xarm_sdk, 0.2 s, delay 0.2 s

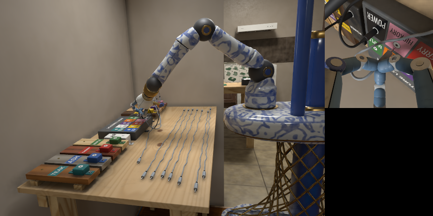R 681 10 97, 54 -52 -66, 37 85 -37, 1, tips 0 -9 134, 5 3 131, -8 7 134. Base. Camera 244 1155 395, 25 -94 -23, -97 -24 -6
arm.set_servo_cartesian([680.8, 10.2, 97.2, -151.1, 41.0, 176.3])
arm.set_gripper_position(6)
arm.move_thumb(0.0, -9.0, 133.9)
arm.move_index(5.5, 3.0, 131.3)
arm.move_middle(-7.9, 6.6, 134.2)
base.move(0.0, 0.0, 0.0)

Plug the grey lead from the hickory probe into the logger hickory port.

arm.set_servo_cartesian([685.7, 9.4, 86.6, -150.7, 41.0, 176.5])
arm.set_gripper_position(0)
arm.move_thumb(0.0, -3.7, 130.1)
arm.move_index(1.9, 1.1, 129.4)
arm.move_middle(-1.9, 1.6, 129.1)
base.move(0.1, 0.0, 0.0)
